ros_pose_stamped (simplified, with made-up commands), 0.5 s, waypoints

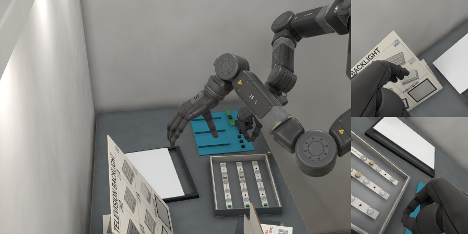R 344 -201 877, -1 1 -100, 100 -4 -1, 0, tips 15 40 123, 17 50 124, 7 45 63, -10 42 56, -22 41 51. L 554 64 1053, 0 0 -100, -100 0 0, 96, tips 15 12 123, 21 -106 124, 4 -106 125, -13 -107 122, -28 -104 102. Base. Camera 685 1439 1827, -5 -89 -46, -99 9 -5
right_pose: {position: {x: 0.3440, y: -0.2009, z: 0.8767}, orientation: {x: -0.722, y: -0.692, z: 0.002, w: 0.008}}
right_gripper: {position: 0.0000}
right_thumb: {thumb_x: 0.0153, thumb_y: 0.0396, thumb_z: 0.1232}
right_index: {index_x: 0.0169, index_y: 0.0505, index_z: 0.1243}
right_middle: {middle_x: 0.0066, middle_y: 0.0449, middle_z: 0.0633}
right_ring: {ring_x: -0.0102, ring_y: 0.0424, ring_z: 0.0564}
right_little: {little_x: -0.0219, little_y: 0.0413, little_z: 0.0515}
left_pose: {position: {x: 0.5538, y: 0.0635, z: 1.0528}, orientation: {x: 0.707, y: -0.707, z: -0.002, w: 0.000}}
left_gripper: {position: 0.0960}
left_thumb: {thumb_x: 0.0151, thumb_y: 0.0120, thumb_z: 0.1231}
left_index: {index_x: 0.0211, index_y: -0.1056, index_z: 0.1242}
left_middle: {middle_x: 0.0040, middle_y: -0.1062, middle_z: 0.1253}
left_ring: {ring_x: -0.0125, ring_y: -0.1069, ring_z: 0.1215}
left_little: {little_x: -0.0281, little_y: -0.1044, little_z: 0.1022}
base: {forward: 0.0000, left: 0.0000, turn_left: 0.000}

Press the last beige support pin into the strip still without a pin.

right_pose: {position: {x: 0.3448, y: -0.1793, z: 0.8766}, orientation: {x: -0.723, y: -0.691, z: 0.004, w: 0.007}}
right_thumb: {thumb_x: 0.0156, thumb_y: 0.0430, thumb_z: 0.1225}
right_index: {index_x: 0.0168, index_y: 0.0477, index_z: 0.1240}
right_middle: {middle_x: 0.0065, middle_y: 0.0435, middle_z: 0.0739}
right_ring: {ring_x: -0.0102, ring_y: 0.0406, ring_z: 0.0660}
right_little: {little_x: -0.0213, little_y: 0.0395, little_z: 0.0588}
left_pose: {position: {x: 0.5531, y: 0.0633, z: 1.0533}, orientation: {x: 0.707, y: -0.707, z: -0.001, w: 0.000}}
base: {forward: -0.0002, left: 0.0001, turn_left: -0.001}
